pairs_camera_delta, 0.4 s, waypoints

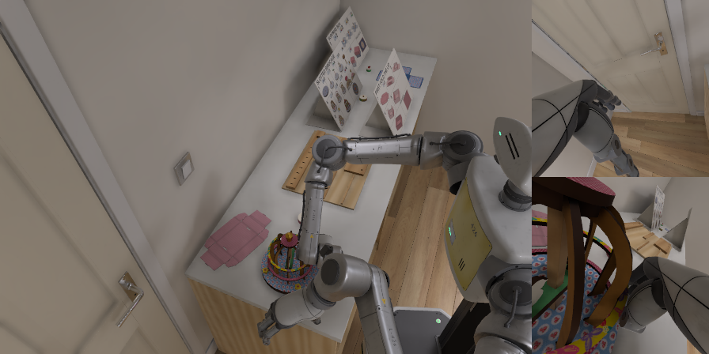R 187 291 1451, -6 62 78, 14 -77 62, 9, tips 16 35 133, 26 61 135, 7 61 135, -11 46 60. L 57 340 908, 7 68 73, 97 -21 9, 104, tips 9 10 133, 25 -112 135, 6 -113 135, -11 -113 131. Base. Camera 1310, -7 -68 -73

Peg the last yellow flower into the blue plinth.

R: position x=+0 y=+2 z=+2 rotation rx=+0.0 ry=+0.2 rz=+0.3 grip=-9 thumb thumb_x=-6 thumb_y=+22 thumb_z=-9 index index_x=-2 index_y=-10 index_z=-4 middle middle_x=-1 middle_y=-11 middle_z=-5 ring ring_x=+0 ring_y=-1 ring_z=+1 | L: position x=+0 y=+0 z=+0
